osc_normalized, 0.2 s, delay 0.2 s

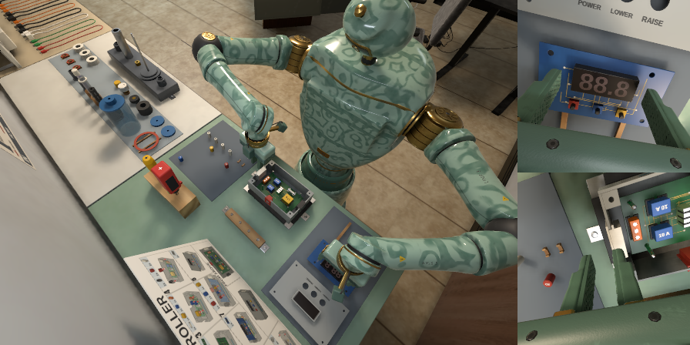R 437 -103 959, 1 0 -100, 6 100 0, 20. L 514 285 905, 0 0 -100, 0 -100 0, 86. Base. Camera 739 198 1616, -36 -35 -86, -70 72 0

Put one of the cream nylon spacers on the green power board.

[0.014, -0.337, -0.045, -0.003, 0.012, -0.281, 0.56, 0.000, 0.000, 0.000, 0.000, 0.000, 0.000, -0.56, 0.000, 0.000, 0.000]
